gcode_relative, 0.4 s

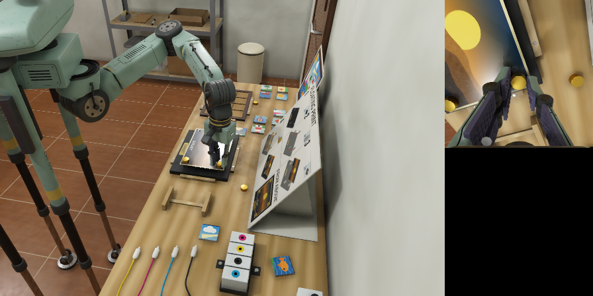R 632 -111 63, 0 0 -100, 80 -60 0, 21. Base. Camera 562 -920 757, 7 78 -62, 100 -9 1

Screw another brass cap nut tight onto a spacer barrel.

G91 G1 X0.0 Y0.0 Z0.0 A-0.3 B-0.1 C-40.2 S9.2
